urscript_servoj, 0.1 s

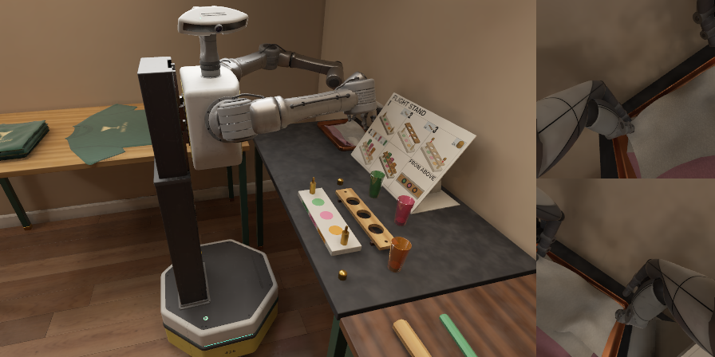R joints 95 19 -92 77 60 -68 90, 753 108 87, 0 0 -100, 100 -3 0, 17, tips 15 27 134, 16 74 136, 7 47 80, -11 44 71. L joints 77 62 -80 73 -104 47 -146, 768 301 48, 0 0 -100, -100 3 0, 0, tips 17 -42 135, 18 -57 136, 7 -47 80, -11 -43 72. Torso joints 631. Base. Camera -52 -1067 670, 23 81 -54, 96 -27 0
servoj([1.6605, 0.3280, -1.6038, 1.3496, 1.0526, -1.1943, 1.5779]) # right
rq_move(213) # right
set_thumb([0.015, 0.027, 0.134]) # right
set_index([0.016, 0.074, 0.136]) # right
set_middle([0.007, 0.047, 0.080]) # right
set_ring([-0.011, 0.044, 0.071]) # right
servoj([1.3495, 1.0814, -1.4029, 1.2826, -1.8166, 0.8233, -2.5402]) # left
rq_move(255) # left
set_thumb([0.017, -0.042, 0.135]) # left
set_index([0.018, -0.057, 0.136]) # left
set_middle([0.007, -0.047, 0.080]) # left
set_ring([-0.011, -0.043, 0.072]) # left
set_torso([0.631])
set_base([0.000, 0.000, 0.0000])

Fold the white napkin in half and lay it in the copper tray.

rq_move(214) # right
set_thumb([0.014, 0.027, 0.134]) # right
set_index([0.016, 0.074, 0.135]) # right
set_middle([0.007, 0.047, 0.081]) # right
servoj([1.3825, 1.1207, -1.3963, 1.3516, -1.8155, 0.8685, -2.5090]) # left
set_thumb([0.021, -0.077, 0.117]) # left
set_index([0.025, -0.022, 0.117]) # left
set_middle([0.007, -0.047, 0.077]) # left
set_ring([-0.011, -0.043, 0.069]) # left
set_base([0.000, 0.000, 0.0002])
